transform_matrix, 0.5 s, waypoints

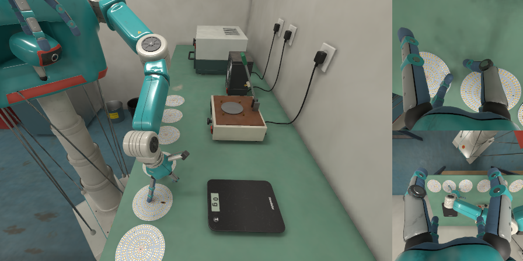R 354 8 466, 0 0 -100, 0 100 0, 126, tips 0 -73 123, 72 0 123, 0 72 123, -72 0 123. L 511 164 26, -1 31 -95, 98 18 5, 30, tips 0 22 123, 90 0 114, 0 -21 123, -96 0 109. Camera 847 -36 559, -54 53 -65, 69 72 1
right matrix: -1.000 0.000 -0.001 0.354 0.000 1.000 0.000 0.008 0.001 0.000 -1.000 0.466; gripper: 0.126; thumb: 0.000 -0.073 0.123; index: 0.072 0.000 0.123; middle: 0.000 0.072 0.123; ring: -0.072 0.000 0.123
left matrix: -0.188 0.982 -0.009 0.511 0.933 0.181 0.310 0.164 0.306 0.050 -0.951 0.026; gripper: 0.030; thumb: 0.000 0.022 0.123; index: 0.090 0.000 0.114; middle: 0.000 -0.021 0.123; ring: -0.096 0.000 0.109

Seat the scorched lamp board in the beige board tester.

right matrix: -1.000 0.000 -0.001 0.355 0.000 1.000 0.000 0.008 0.001 0.000 -1.000 0.466
left matrix: -0.187 0.982 -0.013 0.511 0.931 0.182 0.316 0.165 0.312 0.047 -0.949 0.028; gripper: 0.031; index: 0.094 0.000 0.111; middle: 0.000 -0.022 0.123; ring: -0.095 0.000 0.109
